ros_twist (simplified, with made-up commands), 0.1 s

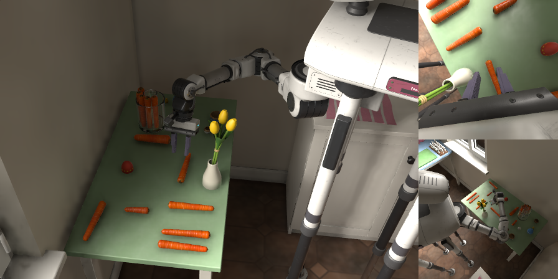R 610 139 140, -8 30 -95, 99 16 -3, 36. Base. Camera 60 1077 1161, 32 -68 -67, -89 -45 3

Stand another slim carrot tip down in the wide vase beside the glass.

twist: {linear: {x: -0.020, y: 0.038, z: -0.194}, angular: {x: 0.07, y: -0.05, z: 0.27}}
gripper: {position: 0.036}
cmd_vel: {linear: {x: 0.000, y: 0.000}, angular: {z: 0.00}}
